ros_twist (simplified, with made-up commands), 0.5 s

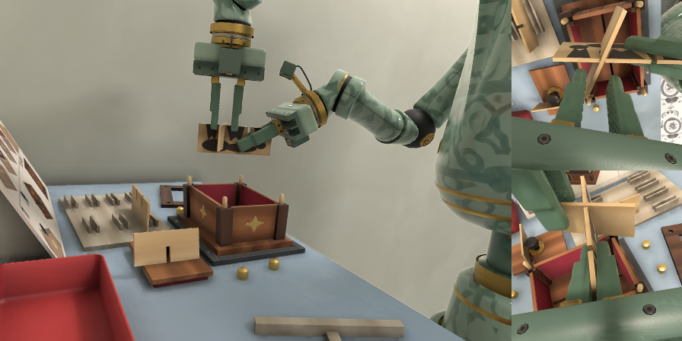R 449 179 154, 60 63 -49, 73 -69 0, 3. L 460 225 189, 0 0 -100, -82 -57 -1, 22. Base. Camera 100 756 231, 48 -86 -18, -86 -50 9

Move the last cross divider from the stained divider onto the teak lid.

right_twist: {linear: {x: 0.000, y: 0.000, z: 0.000}, angular: {x: 0.00, y: 0.00, z: 0.00}}
right_gripper: {position: 0.000}
left_twist: {linear: {x: 0.002, y: 0.000, z: -0.016}, angular: {x: 0.00, y: 0.00, z: 0.00}}
left_gripper: {position: 0.022}
cmd_vel: {linear: {x: 0.000, y: 0.000}, angular: {z: 0.000}}
